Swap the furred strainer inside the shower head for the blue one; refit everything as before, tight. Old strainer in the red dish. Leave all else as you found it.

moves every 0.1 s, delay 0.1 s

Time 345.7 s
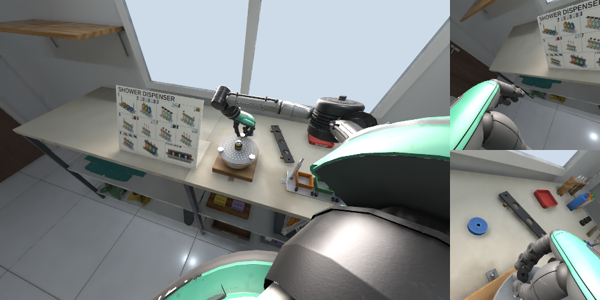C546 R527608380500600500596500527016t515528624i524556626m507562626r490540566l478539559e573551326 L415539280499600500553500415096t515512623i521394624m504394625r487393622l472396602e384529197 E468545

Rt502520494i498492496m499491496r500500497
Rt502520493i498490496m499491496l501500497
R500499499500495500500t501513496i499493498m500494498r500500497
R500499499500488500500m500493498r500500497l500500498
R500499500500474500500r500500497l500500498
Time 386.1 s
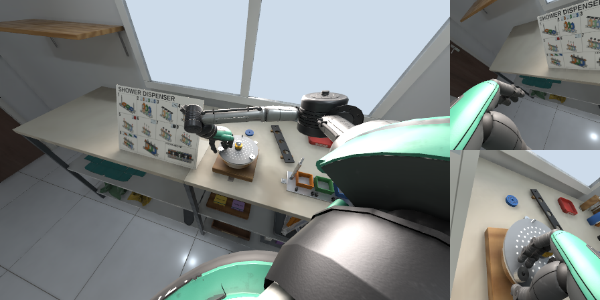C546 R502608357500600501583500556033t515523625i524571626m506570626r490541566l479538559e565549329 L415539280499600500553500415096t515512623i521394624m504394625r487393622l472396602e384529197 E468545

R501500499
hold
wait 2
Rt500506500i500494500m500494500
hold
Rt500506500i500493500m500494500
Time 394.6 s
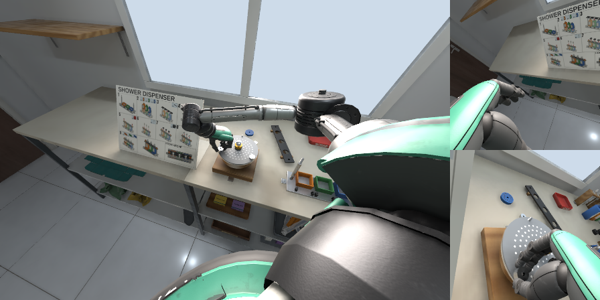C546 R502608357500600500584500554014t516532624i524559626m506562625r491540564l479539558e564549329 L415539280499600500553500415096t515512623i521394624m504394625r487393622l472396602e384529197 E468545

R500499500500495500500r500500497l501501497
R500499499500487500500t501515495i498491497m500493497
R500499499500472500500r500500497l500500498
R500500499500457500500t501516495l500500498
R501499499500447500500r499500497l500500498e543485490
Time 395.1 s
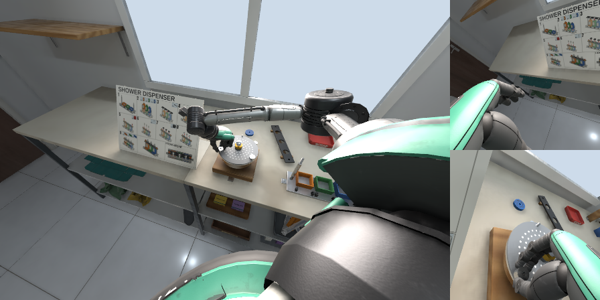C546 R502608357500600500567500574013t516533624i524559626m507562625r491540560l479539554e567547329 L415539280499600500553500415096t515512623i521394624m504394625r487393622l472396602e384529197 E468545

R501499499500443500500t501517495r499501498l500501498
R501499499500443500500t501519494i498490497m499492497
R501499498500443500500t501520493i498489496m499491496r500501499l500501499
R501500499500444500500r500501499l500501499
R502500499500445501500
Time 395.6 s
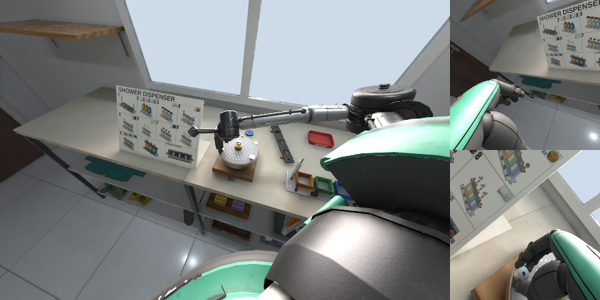C546 R502609357501600500476500597012t516533624i524558626m506562625r490541557l479541552e589541321 L415539281499600500553500415096t515512623i521394624m504394625r487393622l472396602e384529197 E468545

R502500499499448501500r500501499l500501499
R502500500499453501500
R501499501500458501500
R501499501500462501500t501518494i498491497m500489496r500502499
R501499502500463501500e493497506
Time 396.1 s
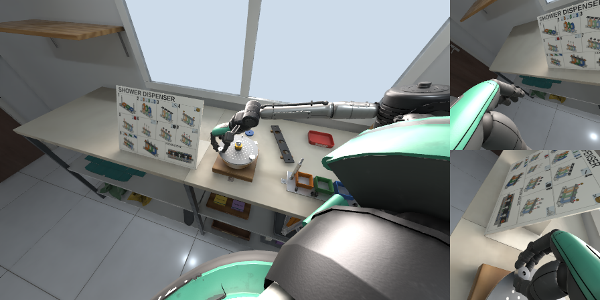C546 R503609356500600500412500547012t516534624i524558625m506562625r490542556l478542551e599538314 L415539281499600500553500415096t515512623i521394624m504394625r487393622l472396602e384529197 E468545

R501500502500461500500
R501500502500459500500
R501500502499454499500
R500500502499449499500
R500500502499445499500
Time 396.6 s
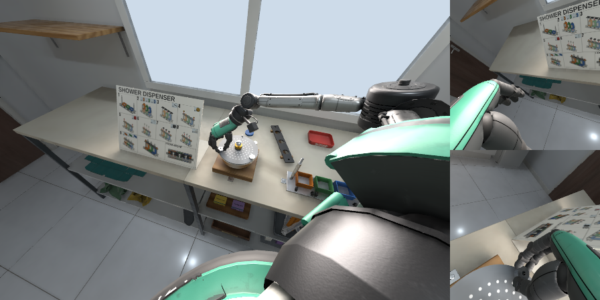C546 R503608357500600501403501476012t516534624i525558626m506562625r490543555l478542551e594538319 L415539281499600500553500415096t515512623i521394624m504394625r487393622l472396602e384529197 E468545

R500500501499443500500e452507524
R500500501499442499500
R499500501499443499500
R499499500499457499500
R499499500499478499500t499518493m500490495
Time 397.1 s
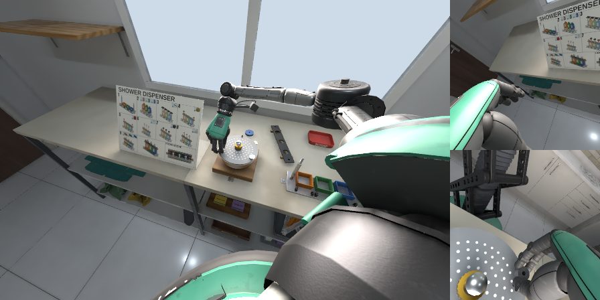C546 R503608357499600500465500406012t517533624i525558626m506562625r490543555l478542551e572542329 L415539281499600500553500415096t515512623i521394624m504394625r487393622l472396602e384529197 E468545

hold
hold
hold
hold
hold
hold
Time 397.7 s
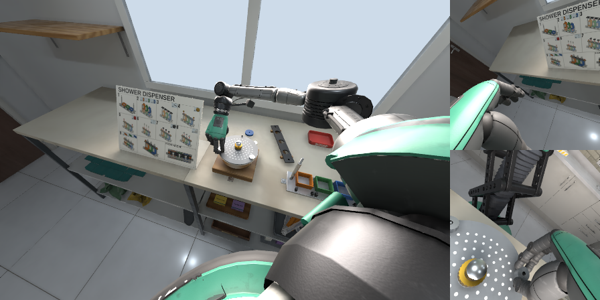C546 R503608357500600500475500403012t516533624i525557625m506562625r490543555l478542551e566542330 L415539281499600500553500415096t515512623i521394624m504394625r487393622l472396602e384529197 E468545

R499499499
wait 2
R499499499500501500500t500514496i498494498m500493497
R499499499500504500500t500504499i499498499m500498499
R499499499500511500500t500499500i500501500m500501500
R499500500500519500500t500499500i500501500m500501500
R500500500500534500500t500499500i500502500m500502500e530496492
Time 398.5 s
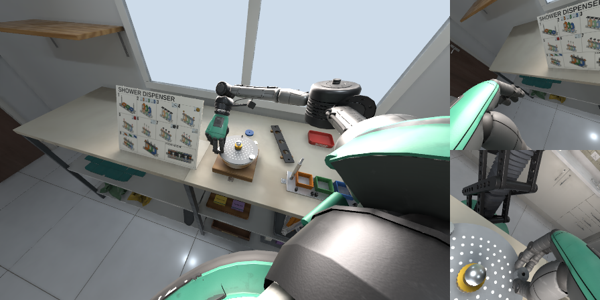C546 R503608357500600500466500406015t516531624i525558626m506563625r490543555l478542551e568542329 L415539280499600500553500415096t515512623i521394624m504394625r487393622l472396602e384529197 E468545

R500500499500548501500t500498500i500502500m500502500
R500500499500555501500t500494500i500508500m500506500r500499502l500499501
R500499500500556501500t500493500i499513499m500508500r500498504l500498504
R500499500500554501500i499509500m500505501r500496505l501498506e539489479
R500499499501552501500t499498500i499504500m500501501r500498506l500500504
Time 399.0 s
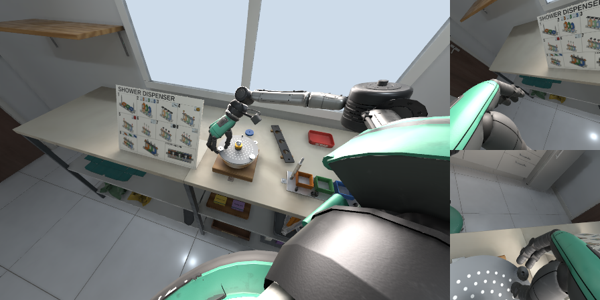C546 R503608357501600500407500463031t516524625i524569625m506570625r490542558l478540553e587540322 L415539280499600500553500415096t515512623i521394624m504394625r487393622l472396602e384529197 E468545

R499499499501547501500m500499500l500500502
R499500498500543501500i500499500r500500502l500500502
R499500499500539501500r500500502
R499500499500538501500r500500502
R499500499500539500500l500500501
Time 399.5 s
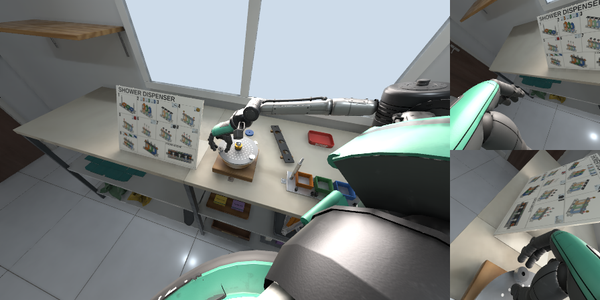C546 R502608356500600500408500538032t515523625i524570625m506570625r490540564l478540558e599537315 L415539281499600500553500415096t515512623i521394624m504394625r487393622l472396602e384529197 E468545

R499499500500543500500r500500502
R499499501500547500500l501499502
R499499501501552500500
R499500502501555500500
R499500502501557500500
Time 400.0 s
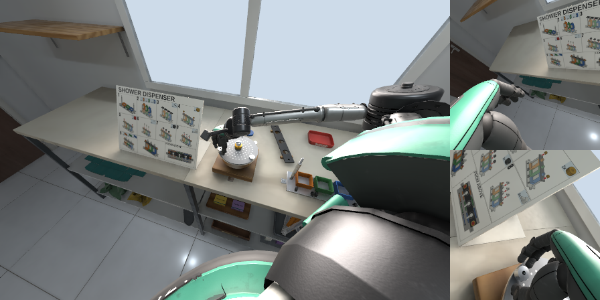C546 R502608356500600500463500593032t515523625i524570625m506570625r490540566l479539560e595539317 L415539281499600500553500415096t515512623i521394624m504394625r487393622l472396602e384529197 E468545

R499500502500557499500
R499500502500557499500e449510522
R500500501500557499500
R501500501500557499500
R501500500499552499500e458513508
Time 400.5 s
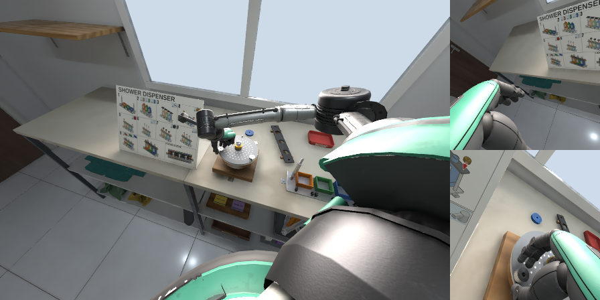C546 R502608357499600501557500582032t515523625i524570625m506570625r490540566l479539560e574545327 L415539281499600500553500415096t515512623i521394624m504394625r487393622l472396602e384529197 E468545

R500500499499533499500
R500499500499514499500
hold
hold
R500500499
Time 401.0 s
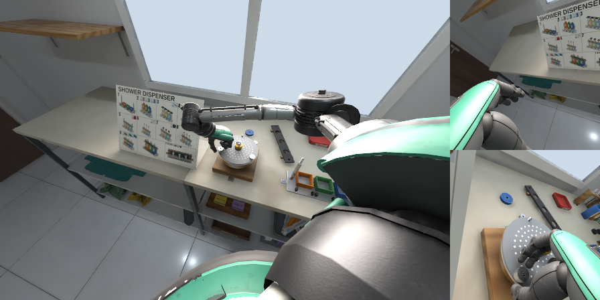C546 R502608357500600500584500554032t515523625i524570625m506570625r490540566l479539560e563549329 L415539280499600500553500415096t515512623i521394624m504394625r487393622l472396602e384529197 E468545

hold
hold
R500501500
hold
R501500500
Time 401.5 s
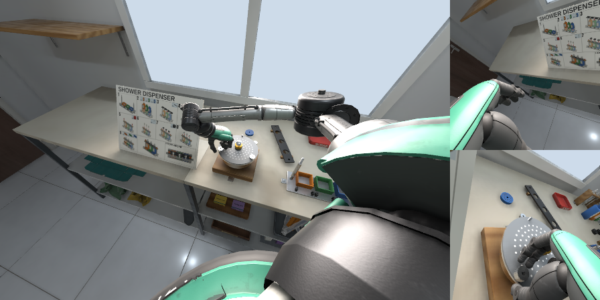C546 R502608357500600500584500554032t515523625i524570625m506570625r490540566l479539560e563549329 L415539280499600500553500415096t515512623i521394624m504394625r487393622l472396602e384529197 E468545

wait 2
Rt500501500i500499500
Rt500506500i500495500m500495500
hold
Rt500505500i500495500m500495500
Rt500505500i500495500m500495500
